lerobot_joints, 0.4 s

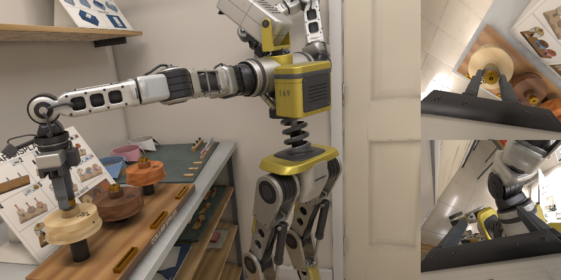R joints 163 20 -139 117 -4 108 144, 176 -161 393, -72 -24 -64, -69 19 70, 110. L joints 77 121 -88 44 101 -88 167, -35 774 183, 0 0 -100, 90 -44 0, 38. Torso joints 453. Base. Camera -804 872 467, 81 -53 -26, -57 -82 -11
{"right_j1.pos": 162.6, "right_j2.pos": 20.0, "right_j3.pos": -139.2, "right_j4.pos": 117.3, "right_j5.pos": -3.8, "right_j6.pos": 108.3, "right_j7.pos": 144.1, "right_grip.pos": 100, "left_j1.pos": 77.3, "left_j2.pos": 120.9, "left_j3.pos": -88.5, "left_j4.pos": 44.2, "left_j5.pos": 101.3, "left_j6.pos": -87.9, "left_j7.pos": 167.3, "left_grip.pos": 34, "t1.pos": 452.7, "forward.pos": 0.0, "left.pos": 0.0, "turn_left.pos": 0.0}

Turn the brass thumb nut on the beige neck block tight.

{"right_j1.pos": 162.7, "right_j2.pos": 20.0, "right_j3.pos": -139.2, "right_j4.pos": 117.3, "right_j5.pos": -3.8, "right_j6.pos": 108.3, "right_j7.pos": 144.1, "right_grip.pos": 100, "left_j1.pos": 77.4, "left_j2.pos": 120.8, "left_j3.pos": -88.5, "left_j4.pos": 44.1, "left_j5.pos": 101.3, "left_j6.pos": -87.9, "left_j7.pos": 167.3, "left_grip.pos": 0, "t1.pos": 452.7, "forward.pos": 0.0, "left.pos": 0.0, "turn_left.pos": 0.0}
